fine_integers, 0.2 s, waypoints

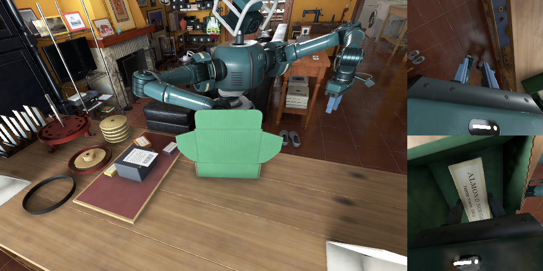R 390 -264 896, 0 0 -100, -90 43 0, 54. L 440 218 1014, -1 0 -100, 26 -97 0, 32. Base. Camera 956 -518 1450, -77 25 -59, 35 94 -6
38998,-26388,89595,16730,-26557,-46,5354,43977,21791,101363,31137,4143,-118,3206,0,0,0

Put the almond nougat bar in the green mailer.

38996,-26390,87196,16736,-26588,-58,5115,43993,21821,101379,31124,4145,-119,3206,5,30,-1
